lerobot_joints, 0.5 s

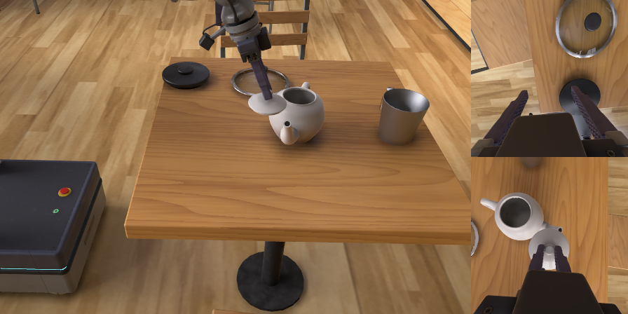R joints 9 194 194 3 -69 -7, 917 -291 182, 37 -1 -93, -3 -100 0, 19. L joints 0 162 180 0 -90 0, 794 170 166, 0 0 -100, 0 -100 0, 80. Torso joints 665. Camera 845 -1086 658, 1 77 -64, 100 1 2
{"right_j1.pos": 8.6, "right_j2.pos": 193.6, "right_j3.pos": 193.6, "right_j4.pos": 2.6, "right_j5.pos": -68.6, "right_j6.pos": -7.3, "right_grip.pos": 23, "left_j1.pos": 0.0, "left_j2.pos": 162.4, "left_j3.pos": 180.5, "left_j4.pos": 0.0, "left_j5.pos": -90.0, "left_j6.pos": 0.0, "left_grip.pos": 100, "t1.pos": 665.2}

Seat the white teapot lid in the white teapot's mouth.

{"right_j1.pos": 2.6, "right_j2.pos": 225.8, "right_j3.pos": 225.8, "right_j4.pos": 0.3, "right_j5.pos": -68.0, "right_j6.pos": -0.9, "right_grip.pos": 14, "left_j1.pos": 0.0, "left_j2.pos": 162.3, "left_j3.pos": 180.4, "left_j4.pos": 0.0, "left_j5.pos": -90.0, "left_j6.pos": 0.0, "left_grip.pos": 100, "t1.pos": 665.2}
